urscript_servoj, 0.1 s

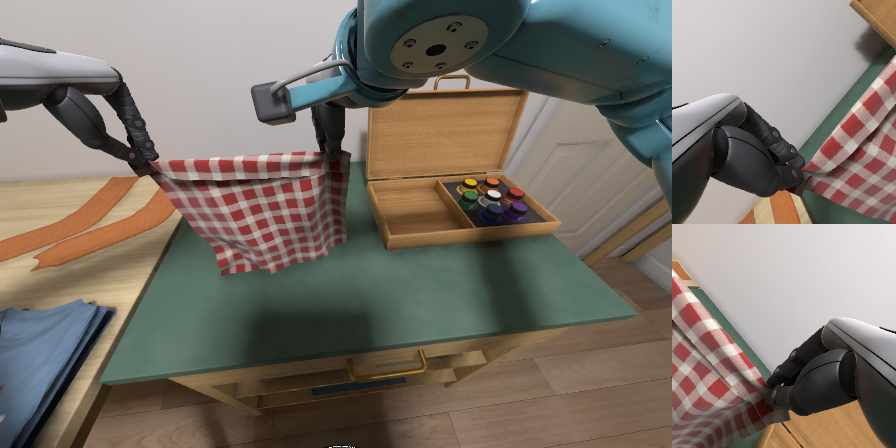R joints 126 25 -74 120 63 -98 77, 523 -38 251, 30 0 -95, 93 21 29, 0, tips 15 40 125, 21 52 126, 4 51 125. L joints 118 57 -60 129 71 -91 55, 521 202 261, 30 0 -95, -93 21 -30, 0, tips 14 -37 125, 23 -47 125, 5 -48 125. Torso joints 143. Base. Head -7 45. Camera 226 -10 396, 71 -9 -70, -12 -99 0
servoj([2.1964, 0.4395, -1.2831, 2.0871, 1.0942, -1.7051, 1.3373]) # right
rq_move(255) # right
set_thumb([0.015, 0.040, 0.125]) # right
set_index([0.021, 0.052, 0.126]) # right
set_middle([0.004, 0.051, 0.125]) # right
servoj([2.0532, 0.9890, -1.0499, 2.2542, 1.2328, -1.5876, 0.9662]) # left
rq_move(255) # left
set_thumb([0.014, -0.037, 0.125]) # left
set_index([0.023, -0.047, 0.125]) # left
set_middle([0.005, -0.048, 0.125]) # left
set_torso([0.143])
set_base([0.000, 0.000, 0.0000])
set_head([-0.1219, 0.7809])

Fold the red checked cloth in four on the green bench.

servoj([2.1361, 0.4435, -1.3197, 2.0264, 1.0397, -1.6400, 1.2913]) # right
rq_move(254) # right
set_thumb([0.017, 0.057, 0.119]) # right
set_index([0.020, 0.040, 0.121]) # right
set_middle([0.005, 0.046, 0.123]) # right
servoj([1.9924, 0.9672, -1.0875, 2.1909, 1.1704, -1.5366, 0.9266]) # left
set_thumb([0.017, -0.053, 0.119]) # left
set_index([0.020, -0.038, 0.121]) # left
set_middle([0.005, -0.044, 0.123]) # left
set_base([0.000, 0.000, 0.0001])
set_head([-0.1194, 0.7802])
